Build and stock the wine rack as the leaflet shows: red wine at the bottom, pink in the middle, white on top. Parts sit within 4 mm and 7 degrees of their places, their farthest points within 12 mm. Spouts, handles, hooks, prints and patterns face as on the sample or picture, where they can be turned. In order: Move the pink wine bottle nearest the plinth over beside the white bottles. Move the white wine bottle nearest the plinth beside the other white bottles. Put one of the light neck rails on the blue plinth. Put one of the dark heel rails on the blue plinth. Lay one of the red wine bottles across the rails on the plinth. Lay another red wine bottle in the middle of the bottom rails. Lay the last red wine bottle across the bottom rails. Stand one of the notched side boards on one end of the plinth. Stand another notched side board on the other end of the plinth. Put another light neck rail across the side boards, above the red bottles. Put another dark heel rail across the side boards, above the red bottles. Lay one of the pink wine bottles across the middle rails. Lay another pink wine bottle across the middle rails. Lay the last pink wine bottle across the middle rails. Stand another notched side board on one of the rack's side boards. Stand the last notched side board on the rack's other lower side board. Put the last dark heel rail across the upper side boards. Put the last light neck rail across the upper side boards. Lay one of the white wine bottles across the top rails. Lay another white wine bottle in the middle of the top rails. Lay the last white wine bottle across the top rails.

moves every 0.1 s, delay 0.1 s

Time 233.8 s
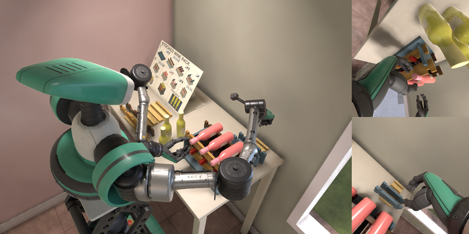C544 R589720463499600500574501567032t515523624i523570626m507571625r490540566l479539560e541665367 L510732451586492550482403515042t515481624i523425625m506425625r490460566l478461559e457679503

R510556514500510499500e498521528
R507546510500508499500e497519521
R505530506501505499500e498513514
R502515502
hold
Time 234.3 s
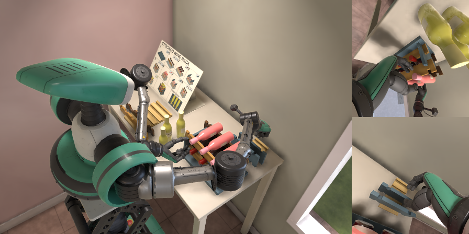C544 R592740468500600500581500558032t515523624i523570626m507571625r490540566l479539560e540672376 L510732451586492550482403515042t515481624i523425625m506425625r490460566l478461559e457679503

R500500500
hold
hold
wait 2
R500504500t500505500i500494500m500495500
R500511500499501501500
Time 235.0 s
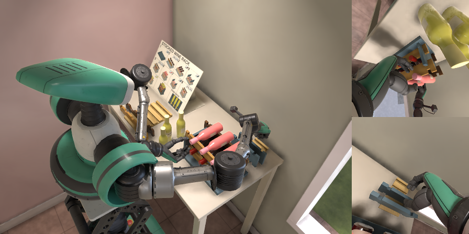C544 R592741468500600501581499558031t515524624i523569626m507570625r490540566l479539560e540673377 L510732451586492550482403515042t515481624i523425625m506425625r490460566l478461559e457679503

R499519500t500505500i500493500m500495500
R499523501t500502500i500498500m500498500
R500520500t501508498i500495498m500495498r500500499l500500499
R500513500t500501500i500499500m500497500r500500501l501500500
R500506500t501505499i500497499m500497499r500500499
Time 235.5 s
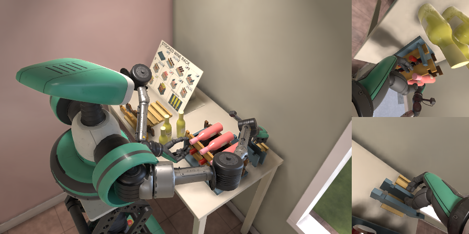C544 R592749468499600499582501558016t515531624i523562625m507563625r490540566l478539559e539677379 L510732451586492550482403515042t515481624i523425625m506425625r490460566l478461559e457679503

Rt501512496i499494498m499494498r500500497l500500498
Rt500499500i500501500m500501500r500500501l500500501
Rt499496501m500502501r500500501l500500501
Rt500497501i501501501m500501501l500500501
Rt501510497i500495498m500495498r500500498l500500498
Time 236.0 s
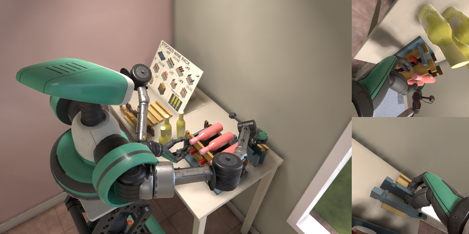C544 R592751468500600500582501558015t515532624i523562625m506562625r490540566l479539560e539678379 L510732451586492550482403515042t515481624i523425625m506425625r490460566l478461559e457679503

Rt502521492i499489496m499489495r500500497l501500497
Rt500501501i500497500m500497501r500500501l501500500
Rt500500501i499500500m500500501r500500501
Rt501510497i499495498m500496498r500501499l500501499
Rt502522490i498491496m500491495r500500497l500500497
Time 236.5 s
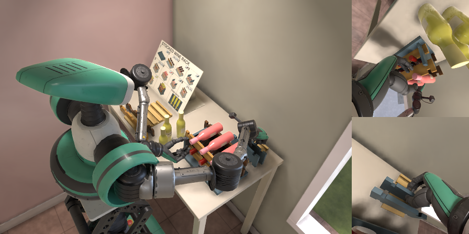C544 R592750468500600500582501558008t516536624i523559624m506559625r490540565l479539559e539678379 L510732451586492550482403515042t515481624i523425625m506425625r490460566l478461559e457679503

Rt502522490i499490496r500500497
Rt502522491i498489497m499490496r500500497l501500498
Ri498489496m499489495r500500497l501501498
Rt502521491l501501498
Rr500500497l500500498
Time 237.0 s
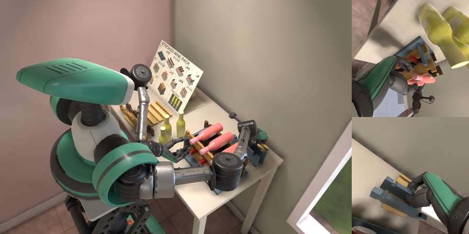C544 R592751468500600500582501558006t515538623i523558624m506559624r490540560l479540554e539678379 L510732451586492550482403515042t515481624i523425625m506425625r490460566l478461559e457679503

hold
Rr500501498l501498500
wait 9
R500495500
R500487500
R500470500
